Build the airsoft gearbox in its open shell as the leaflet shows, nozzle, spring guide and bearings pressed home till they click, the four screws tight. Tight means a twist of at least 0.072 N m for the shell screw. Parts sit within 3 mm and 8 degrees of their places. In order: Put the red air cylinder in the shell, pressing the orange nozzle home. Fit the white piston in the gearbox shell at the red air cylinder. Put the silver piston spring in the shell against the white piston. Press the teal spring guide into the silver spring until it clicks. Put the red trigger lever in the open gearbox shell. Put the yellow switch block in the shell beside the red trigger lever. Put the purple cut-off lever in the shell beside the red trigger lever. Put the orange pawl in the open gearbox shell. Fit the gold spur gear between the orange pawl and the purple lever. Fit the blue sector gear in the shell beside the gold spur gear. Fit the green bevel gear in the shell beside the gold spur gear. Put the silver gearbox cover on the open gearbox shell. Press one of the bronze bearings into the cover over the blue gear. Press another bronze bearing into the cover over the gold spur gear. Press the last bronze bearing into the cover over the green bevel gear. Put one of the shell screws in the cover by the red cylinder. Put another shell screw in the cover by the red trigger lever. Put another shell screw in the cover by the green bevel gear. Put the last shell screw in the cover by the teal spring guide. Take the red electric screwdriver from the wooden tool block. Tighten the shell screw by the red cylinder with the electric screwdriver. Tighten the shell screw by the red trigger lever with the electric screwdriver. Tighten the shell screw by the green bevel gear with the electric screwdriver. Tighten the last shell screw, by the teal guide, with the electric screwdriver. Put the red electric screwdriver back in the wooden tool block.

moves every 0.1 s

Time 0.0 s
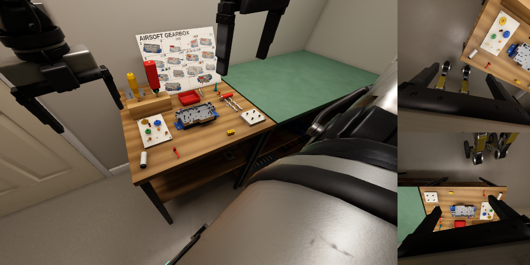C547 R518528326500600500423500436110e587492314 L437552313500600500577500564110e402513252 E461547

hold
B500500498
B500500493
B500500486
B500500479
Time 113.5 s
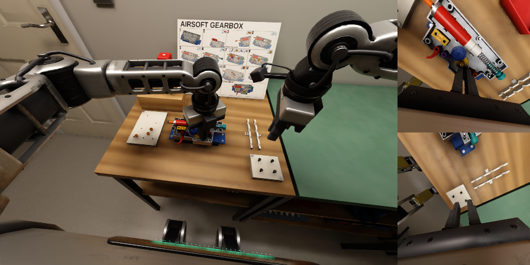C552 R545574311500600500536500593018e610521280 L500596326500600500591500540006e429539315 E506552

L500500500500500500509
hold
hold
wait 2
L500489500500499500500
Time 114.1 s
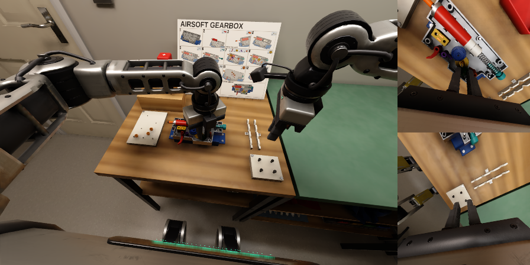C552 R545574311500600500536500593018e610521280 L500596325499600500591501541015e429539315 E506552

L496478500500497500500
L480472500500485500500
L461474501500472500500
L449480501500464500500
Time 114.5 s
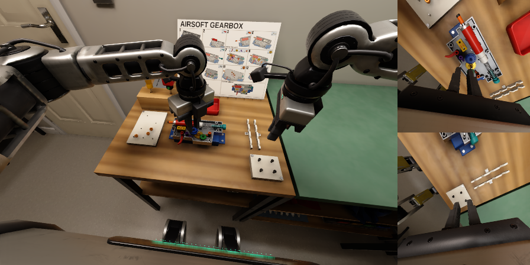C552 R545574311500600500536500593018e610521280 L489585326500600500577500564015e421535314 E506552

L445486500500461500500
L444489501500459500500
L444489501499459500500
L444489500499459500500
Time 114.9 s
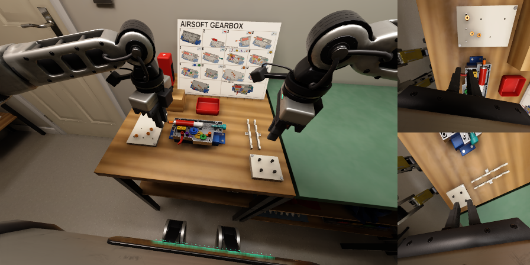C552 R545574311500600500536500593018e610521280 L465580326500600500527500596015e400533304 E506552

L446489500500461501500
L457492501500468501500
L470494501500477500500e480493480
L484497500500488500500
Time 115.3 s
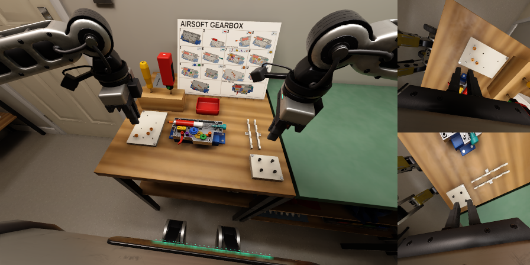C552 R545574311500600500536500593018e610521280 L449576326500600500485500599015e386530292 E506552

hold
hold
hold
hold
hold
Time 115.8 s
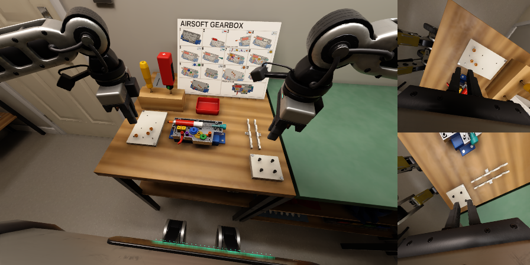C552 R545574311500600500536500593018e610521280 L449576326500600500484500599015e385529291 E506552

B500500496
B499500491
L500500500 B498500484
B498500477
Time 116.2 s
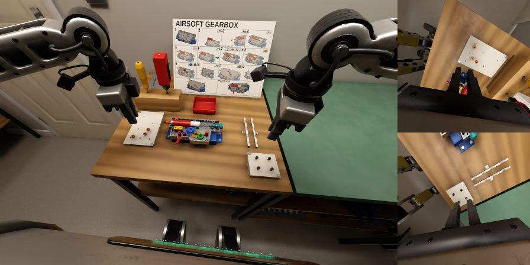C552 R545574311500600500536500593018e609521281 L449576326500600500484500599015e385529291 E506552

B497500470
B497500463
L501500500 B496500457
B495500451
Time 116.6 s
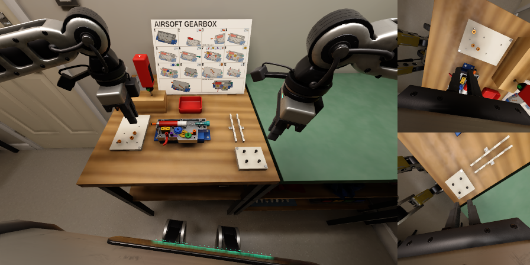C552 R545574311500600500536500593018e609521282 L449576326500600500484500599015e384529290 E506552

R501500500 B495500446
R501500499500501500500 B495501441
B494501436
B493500431
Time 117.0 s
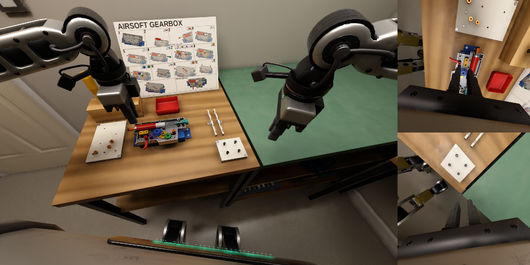C552 R545574311500600500537500593018e609521283 L449576326500600500484500599015e384529289 E506552

B493500427
L501500500 B493500424
B493501421
B493501418
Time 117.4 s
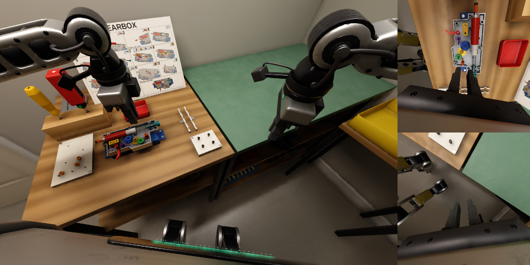C552 R545574311500600500537500593018e608521283 L449576326500600500484500599015e384529289 E506552

B492501416
B492500415
B492500414
B492501413
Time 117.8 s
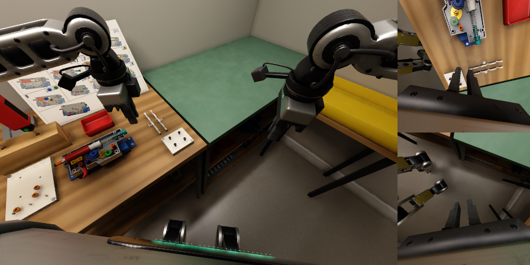C552 R545574311500600500537500593018e608521283 L449576326500600500484500599015e383529288 E506552

L500500501 B492501413
B492501414
B492501415
B492501417
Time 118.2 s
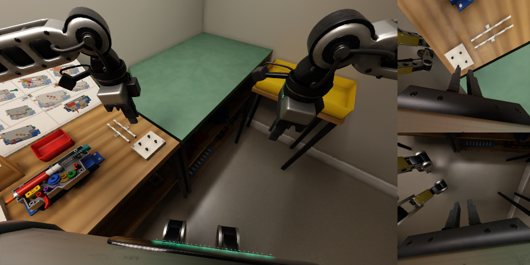C552 R545574311500600500537500593018e608521283 L449576326500600500484500599015e384529289 E506552

B493500420
B493500423
B493500426
B493501430
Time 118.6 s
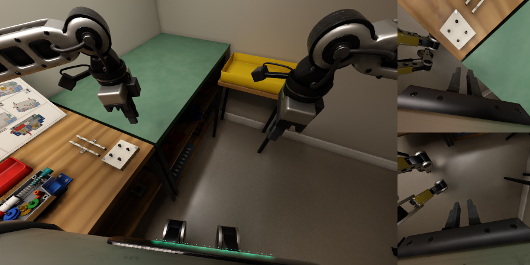C552 R545574311500600500537500593018e608521283 L449576326500600500484500599015e384529289 E506552

B494501434
B495500439
B495500444
L500500499 B495500449
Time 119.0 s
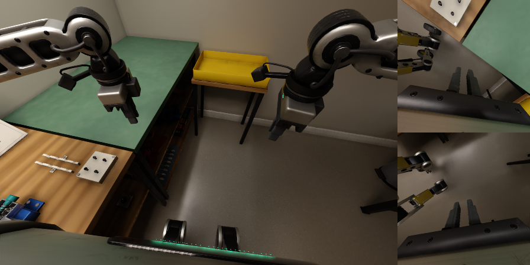C552 R545574311500600500537500593018e609521282 L449576326500600500484500599015e384529290 E506552

B496500455
B497500462
R500500501 B497500468
L499500500 B497500474
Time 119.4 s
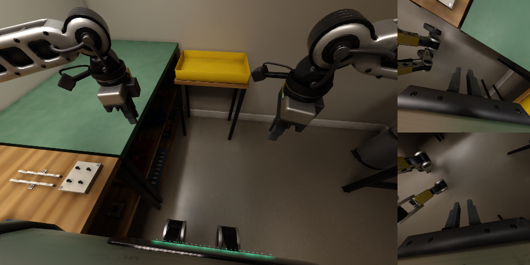C552 R545574311500600500537500593018e609521281 L449576326500600500484500599015e385529291 E506552

B498500481
R499500500 B499500488
R499500501500499500500 L499500500
B495500499
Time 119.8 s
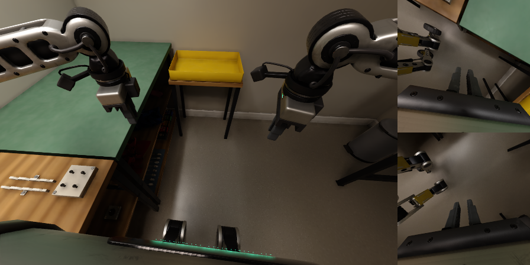C552 R545574311500600500536500593018e610521280 L448576326500600500484500599015e385529292 E506552

B486500500
B475500500
L500499499500500500500 B465500500
B456500500
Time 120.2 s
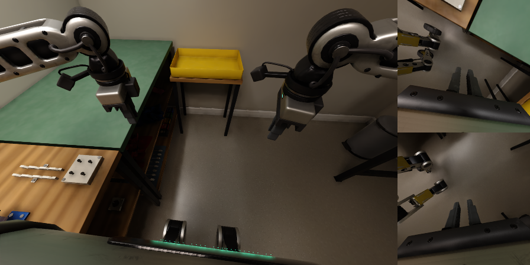C552 R545574311500600500536500593018e610521282 L448576326500600500484500599015e385529293 E506552

B447500499
B441500499
B436500500
B433500500
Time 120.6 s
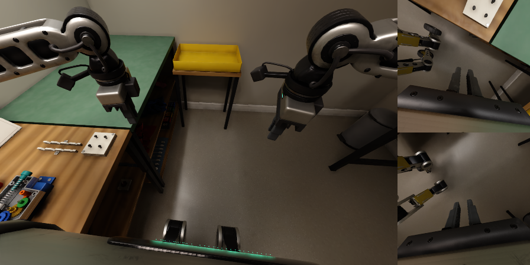C552 R545574311500600500536500593018e610521283 L448576326500600500484500599015e386529295 E506552

B431500500
B431500499
B434500499
L500500500 B438500500
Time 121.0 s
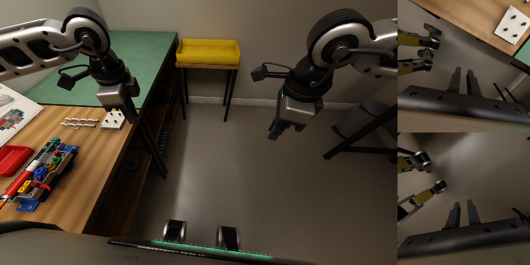C552 R545574311500600500536500593018e610521283 L448576326500600500484500599015e386529295 E506552

B443500500
B450500500
B458500500
B468500500
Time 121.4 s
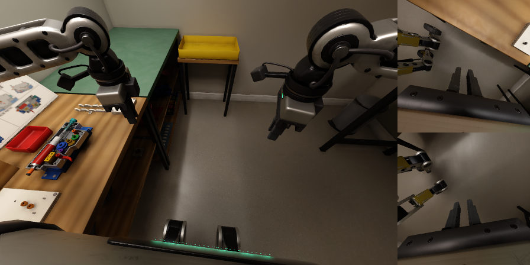C552 R545574311500600500536500593018e610521282 L448576326500600500484500599015e385529293 E506552

B478501500
B489500500
B499500504
B507500515
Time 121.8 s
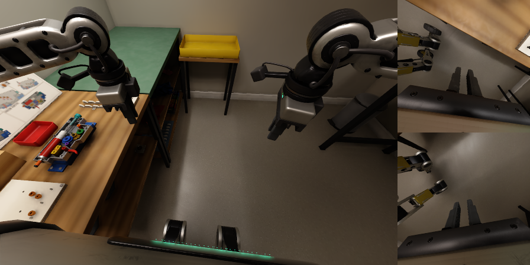C552 R545574311500600500536500593018e610521279 L448576326500600500484500599015e385529292 E506552

B513501530
R498500501 B518501545
L499500500 B523501557
B526501566
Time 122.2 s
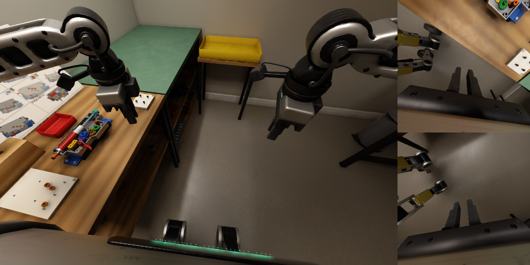C552 R544574311500600500536500593018e610521276 L448576326500600500484500599015e387529293 E506552

L499501500 B529502572
B530502574
B529502572
B527502567
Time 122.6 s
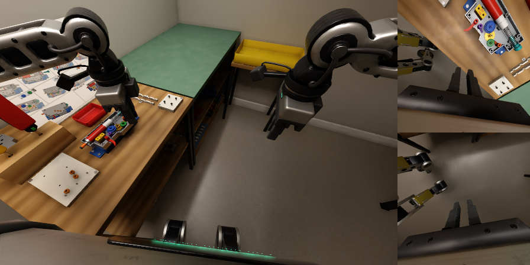C552 R544574311500600500536500593018e610521275 L448576326500600500484500599015e387529292 E506552

L500499499 B523502558
B519501547
B513500533
L501499500 B507500518
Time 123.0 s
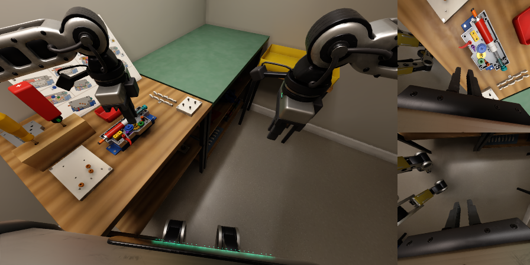C552 R544574311500600500536500593018e610521279 L448576325500600500484500599015e385529291 E506552

R501500499
L501500500
L501500500
hold
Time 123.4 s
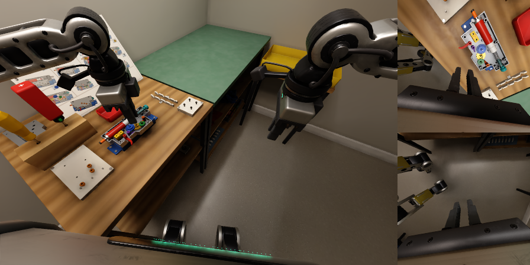C552 R545574311500600500536500593018e609521280 L448576326500600500484500599015e385529291 E506552

R500500500
hold
hold
L492497505501493500508
L481494510502484499523
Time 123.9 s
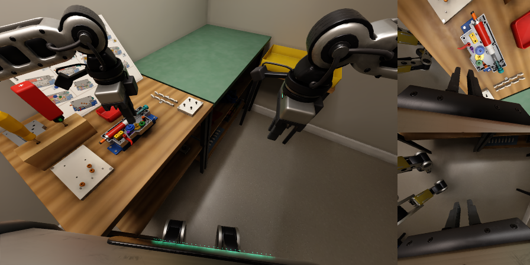C552 R545574311500600500536500593018e609521280 L446575327500600501477499597033e385529291 E506552

L468490517503474498500
L459487523504466498515
L455485526504462498500
L454485526505462497507
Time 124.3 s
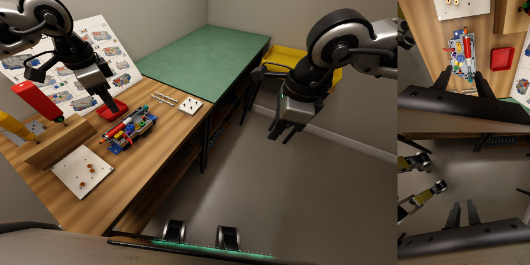C552 R545574311500600500536500593018e610521280 L429570336502600507434496575060e379528283 E506552

L453485526505462498500
L453485526504462498500
L453485526504462498500
L453486525505461498500
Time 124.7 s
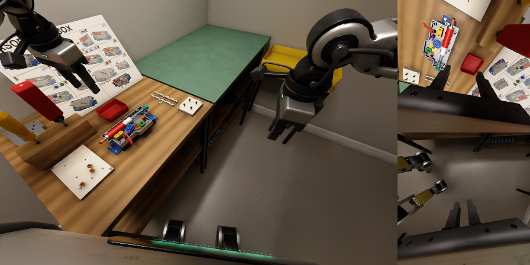C552 R545574311500600500536500593018e610521280 L409564347500599514404496527060e376527278 E506552

L451486523505461498500
L449487520505462499500
L445488513504463499500
L441491505504463499500e496496490
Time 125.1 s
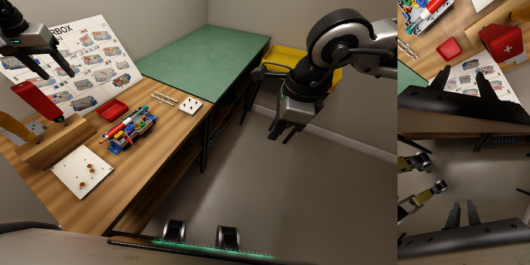C552 R545574311500600500536500593018e610521280 L386558354493598518404499471060e376526277 E506552

L438494493504466500500e492497483
L437497484503469501540e491498480
L437500476502473502540
L439502472502476502540
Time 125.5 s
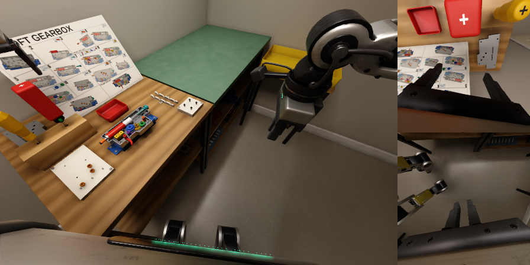C552 R545574311500600500536500593018e610521280 L360558346484597517426500433103e372525270 E506552

L442504470501478502514
L444508471501479501500
L450518476501481501500
L457530484501485501500
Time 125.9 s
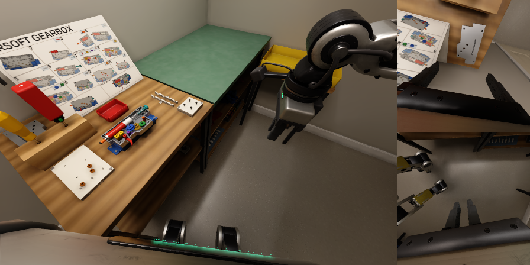C552 R545574311500600500536500593018e610521280 L337563335479597513449500414110e370526261 E506552

L470540494500491501500
L481546501500495501500
L490548506
L493549508
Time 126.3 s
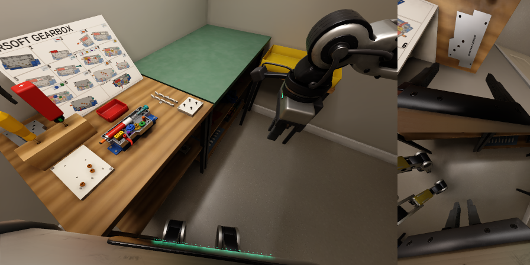C552 R545574311500600500536500593018e610521280 L329583336477597511455500411110e370529262 E506552

L494549509
L494547509
L496538507
L497526505
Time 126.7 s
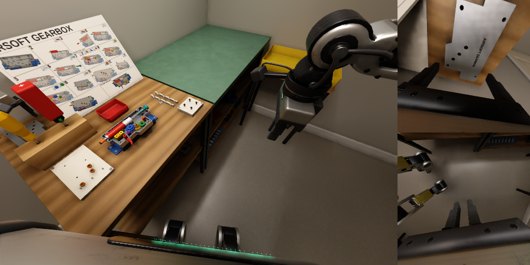C552 R545574311500600500536500593018e610521280 L327601339477597511455500411110e372533269 E506552

L498513502
L500504501
hold
hold
L500500500
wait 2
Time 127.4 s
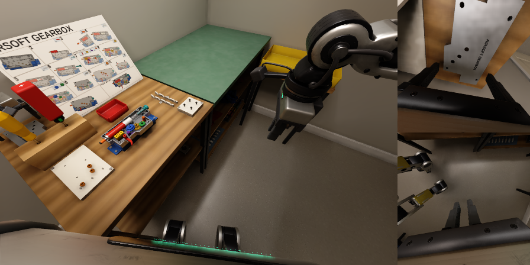C552 R545574311500600500536500593018e610521280 L327603339477597512454500411110e373535271 E506552

L500502500
L500505500
L501509500
L501510500
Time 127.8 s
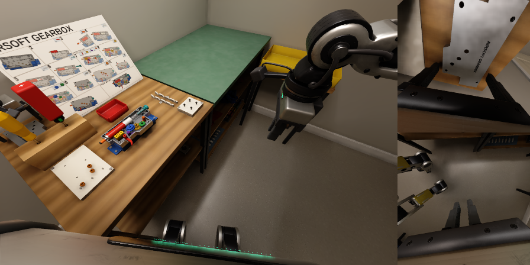C552 R545574311500600500536500593018e610521280 L327605339477597512454500411110e373535271 E506552

L500509500
L500507501
hold
hold
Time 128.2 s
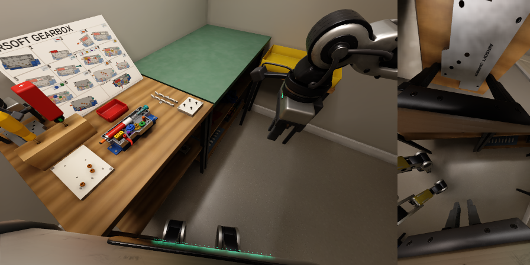C552 R545574311500600500536500593018e610521280 L327608339477597512454500411110e374536272 E506552

hold
L500500499500500500478
hold
hold
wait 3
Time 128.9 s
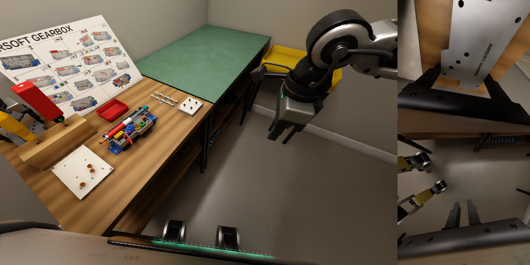C552 R545574311500600500536500593018e610521280 L327608339477597512454500411098e374536272 E506552

L500490500
L500477500
L500460500
L501448498500501500500
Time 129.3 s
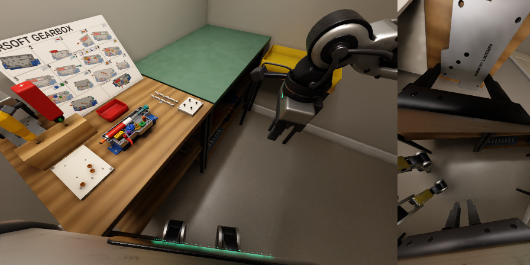C552 R545574311500600500536500593018e610521280 L327599339477597512454500411098e373533270 E506552

L502439497
L502435496500502500500
L503433495
L503433495500502500500
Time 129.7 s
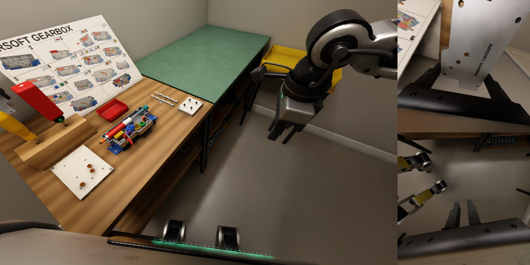C552 R545574311500600500536500593018e610521280 L328572338477597513452500412098e371528266 E506552

L504432496500502500500e504484509
L509435499500504500500e505482513
L525446508500511500500
L542461517499519500500
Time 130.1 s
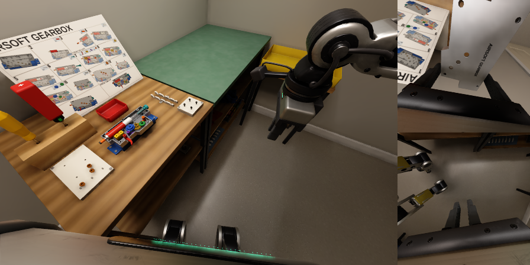C552 R545574311500600500536500593018e610521280 L333546337478596515445500416098e372521269 E506552

L555478525499524500500
L562491529500527500500
L565497527500528500500
L567499524500529499500
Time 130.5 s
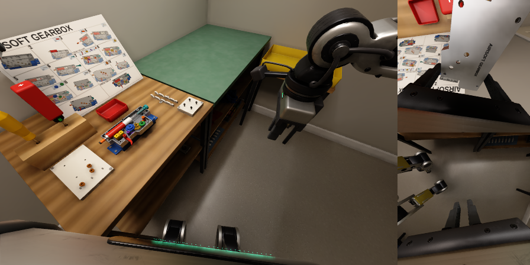C552 R545574311500600500536500593018e610521280 L357540348484596521418499443098e374521273 E506552

L568499519500530499500
L569500515500530499500
L570501510499530499500e507497513
L571502508499530499500e508496513
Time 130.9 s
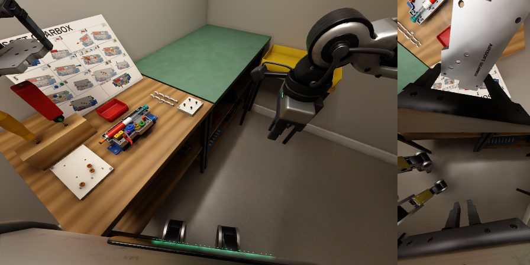C552 R545574311500600500536500593018e610521280 L386540355495596526402499482098e377521278 E506552

L571503506500530499500
L570506504500530500500
L566516500499528500500
L561528496499525499500
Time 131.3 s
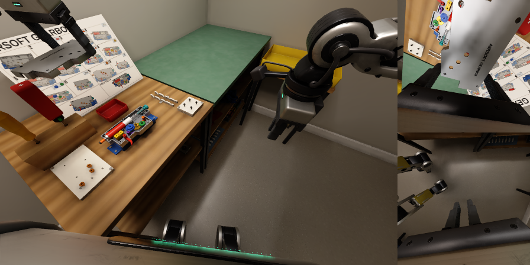C552 R545574311500600500536500593018e610521280 L415543357506597525403499525098e381520285 E506552

L550542491499519499500
L539552487500514500500
L530558483500510500500
L525559482500508499500
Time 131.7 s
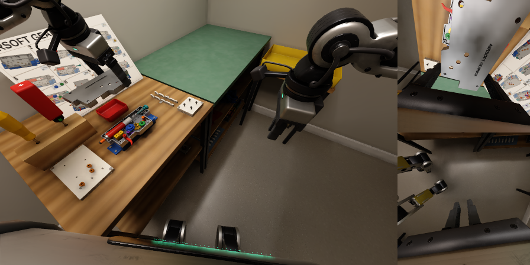C552 R545574311500600500536500593018e610521280 L433564352511597524411499546098e381527286 E506552

L521557484499506499500
L517552487499505500500
L510541492e501510500
L503528497e501506500
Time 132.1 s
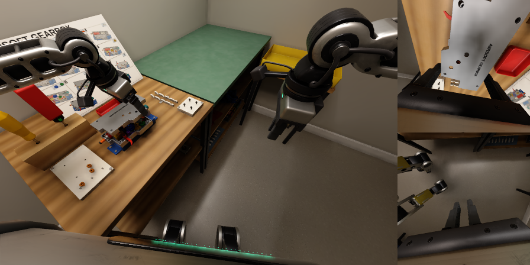C552 R545574311500600500536500593018e610521280 L440586347513597522415500553098e380534285 E506552

L500513499e500501500
L500504499
hold
hold
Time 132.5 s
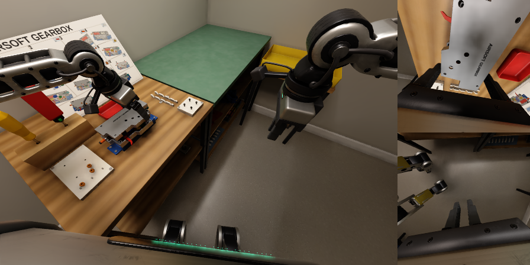C552 R545574311500600500536500593018e610521280 L440590347514597522415500553098e380534285 E506552

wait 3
L500501500
L500503500
L499505500500500501500
L499505500
